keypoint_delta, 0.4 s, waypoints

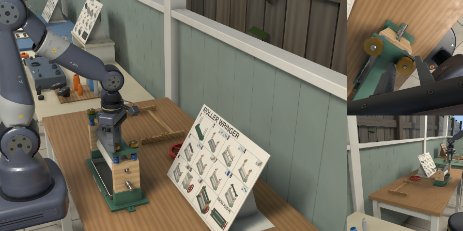R -189 667 1277, 0 100 0, -27 0 -96, 38. Base. Camera 898, 0 41 91, 100 1 0

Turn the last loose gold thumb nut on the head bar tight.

R500500500490500464510501537 B500500500
